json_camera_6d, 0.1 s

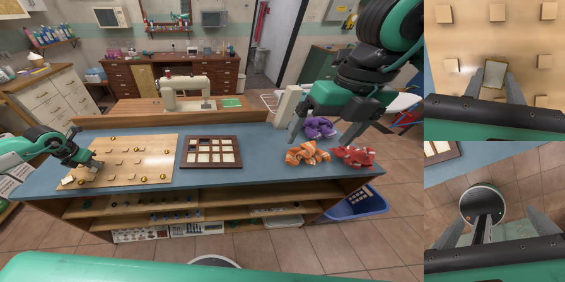R 239 -5 318, 0 73 69, 100 4 -5, 110. L -511 107 614, 3 55 84, 99 10 -10, 38. Base. Camera 530, 0 -72 -69
{"right": {"position": [0.239, -0.005, 0.318], "rotation": [0.064, -0.686, 0.725, 0.998, 0.044, -0.047], "gripper": 0.110}, "left": {"position": [-0.511, 0.107, 0.614], "rotation": [0.136, -0.830, 0.541, 0.990, 0.097, -0.100], "gripper": 0.038}, "base": [0.000, 0.000, 0.000]}

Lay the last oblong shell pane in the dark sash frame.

{"right": {"position": [0.239, -0.005, 0.318], "rotation": [0.064, -0.686, 0.725, 0.998, 0.043, -0.047], "gripper": 0.110}, "left": {"position": [-0.512, 0.098, 0.605], "rotation": [0.136, -0.830, 0.540, 0.990, 0.098, -0.100], "gripper": 0.034}, "base": [0.000, 0.000, 0.000]}
